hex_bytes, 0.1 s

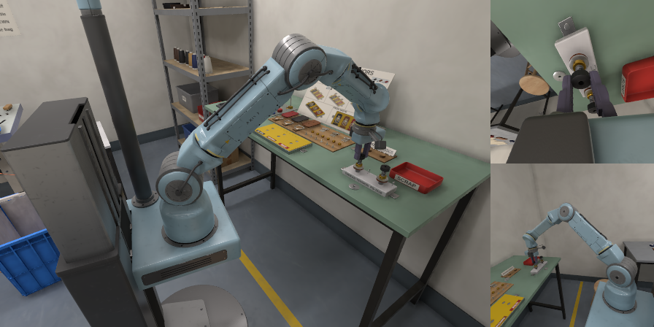R 370 449 776, 1 100 0, 92 0 38, 24. Base. Camera 1386, -2 52 86, 100 3 0

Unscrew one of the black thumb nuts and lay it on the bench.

7DE8068067FF80057FCBE800800800
